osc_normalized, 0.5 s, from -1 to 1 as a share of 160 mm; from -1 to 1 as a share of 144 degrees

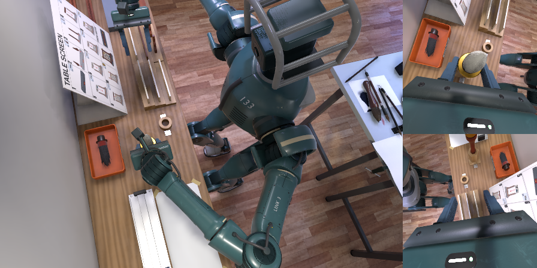R 380 -234 276, 0 61 -79, 100 -1 -1, 61. L 424 62 181, 2 -62 -79, -100 -4 1, 51. Base. Camera 423 352 986, -20 -32 -92, -95 30 10

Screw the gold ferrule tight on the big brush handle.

[0.000, 0.000, 0.000, 0.000, 0.000, 0.000, -0.11, 0.000, 0.002, -0.001, 0.001, 0.001, -0.387, 0.25, 0.000, 0.000, 0.000]
